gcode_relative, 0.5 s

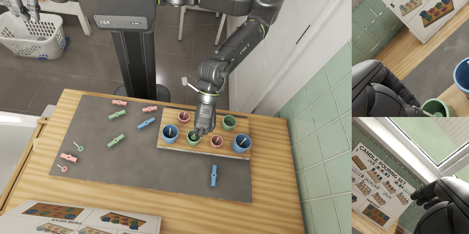R 492 -25 508, 10 -6 -99, 97 -23 11, 81, tips 13 -10 103, 18 89 104, 3 90 105, -11 90 102, -24 88 86. L 542 270 113, 6 -1 -100, -98 17 -7, 0, tips 13 -31 104, 14 -44 105, 6 -37 61, -8 -33 54, -18 -33 49. Base. Camera 822 157 713, -48 7 -87, 3 100 6

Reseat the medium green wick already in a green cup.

T2 G91 G1 X0.5 Y-0.5 Z15.6 A0.0 B0.0 C0.0 S0.1
